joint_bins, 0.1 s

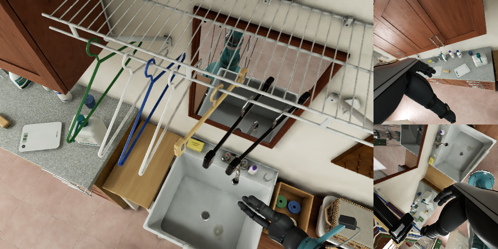R joints 83 132 -43 75 143 -106 120, 114 -597 1674, 87 49 6, 12 -8 -99, 69, tips 15 5 124, 21 89 125, 4 89 125. L joints 153 8 -113 16 116 -114 7, 403 240 1841, -7 0 -100, -100 0 7, 96, tips 15 12 123, 21 -106 124, 4 -106 125. Torso joints 638. Camera 63 -412 2272, 43 -17 -89, -34 -94 2

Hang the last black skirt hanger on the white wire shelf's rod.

138 133 123 135 125 129 127 183 128 128 128 128 128 128 128 128 128 128 128 128 128 128 128 128 255 128 128 128 128 128 128 128 128 128 128
